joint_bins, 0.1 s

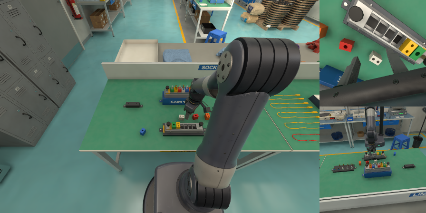R joints 5 28 104 1 48 127, 434 -28 112, -1 1 -100, -75 66 1, 56. Torso joints 494. Base. Head 0 52. Camera 16 154 713, 62 0 -78, 0 -100 0

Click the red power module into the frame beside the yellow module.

134 135 121 128 127 152 130 128 128 128 128 128 128
